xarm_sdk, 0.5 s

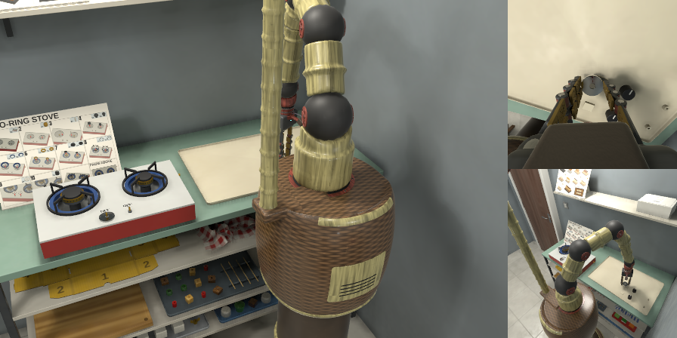R 542 -149 60, 0 0 -100, 42 -91 0, 46. Base. Camera -942 639 1079, 76 -34 -55, -40 -92 1
arm.set_servo_cartesian([542.4, -148.7, 60.2, -179.9, 0.1, 24.6])
arm.set_gripper_position(294)
base.move(0.0, 0.0, 0.0)

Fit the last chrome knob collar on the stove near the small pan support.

arm.set_servo_cartesian([512.4, -29.0, 93.4, -179.8, 0.1, 24.6])
arm.set_gripper_position(249)
base.move(0.1, 0.1, 0.0)
